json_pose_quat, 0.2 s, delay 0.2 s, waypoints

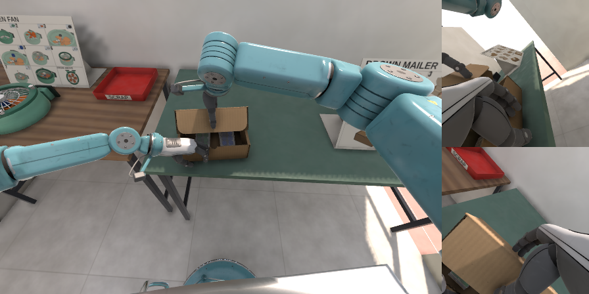R 557 -17 159, -10 0 -99, 99 -1 -10, 69, tips 15 4 124, 21 88 126, 4 88 125. L 471 43 40, 7 -34 -94, -18 92 -35, 35, tips 15 -22 124, 21 -72 125, 4 -71 125. Base. Camera 165 -7 514, 60 -6 -80, -9 -100 0
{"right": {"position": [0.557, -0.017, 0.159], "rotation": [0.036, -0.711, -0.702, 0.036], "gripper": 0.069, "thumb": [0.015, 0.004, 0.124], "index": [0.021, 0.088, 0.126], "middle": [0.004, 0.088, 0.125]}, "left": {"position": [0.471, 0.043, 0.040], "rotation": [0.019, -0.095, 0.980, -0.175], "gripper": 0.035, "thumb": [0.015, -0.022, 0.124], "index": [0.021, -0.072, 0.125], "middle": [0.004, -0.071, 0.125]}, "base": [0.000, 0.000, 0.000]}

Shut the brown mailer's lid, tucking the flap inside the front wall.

{"right": {"position": [0.551, -0.018, 0.120], "rotation": [-0.057, -0.709, -0.701, -0.054], "gripper": 0.051, "thumb": [0.015, 0.013, 0.125], "index": [0.021, 0.085, 0.126], "middle": [0.004, 0.087, 0.126]}, "left": {"position": [0.472, 0.044, 0.040], "rotation": [0.019, -0.101, 0.980, -0.171], "index": [0.021, -0.073, 0.125], "middle": [0.005, -0.072, 0.125]}}
